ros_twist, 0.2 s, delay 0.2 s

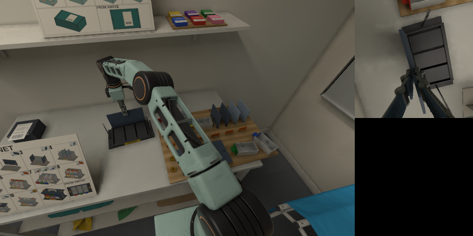R 656 280 131, 0 -1 -100, -99 -12 0, 5. Base. Head -12 47. Camera -2 119 739, 66 -14 -73, -21 -98 0

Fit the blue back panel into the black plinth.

twist: {linear: {x: 0.001, y: 0.001, z: -0.016}, angular: {x: 0.00, y: 0.00, z: 0.00}}
gripper: {position: 0.000}
cmd_vel: {linear: {x: 0.000, y: 0.000}, angular: {z: 0.00}}
head: {pan: 0.00, tilt: 0.00}
